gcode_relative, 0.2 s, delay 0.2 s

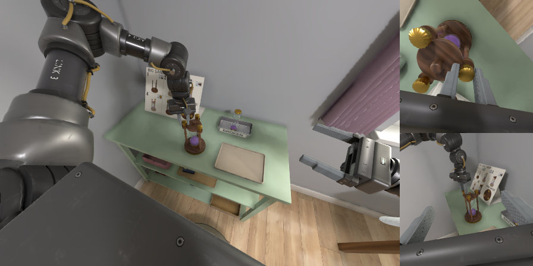R 427 -134 1184, 25 97 -7, 97 -24 8, 110. L 502 303 1005, 0 0 -100, -55 83 0, 24. Camera 121 34 1452, 59 29 -75, 44 -90 0

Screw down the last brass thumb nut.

T2 G91 G1 X0.0 Y0.0 Z0.0 A0.0 B-0.1 C-0.3 S39.2
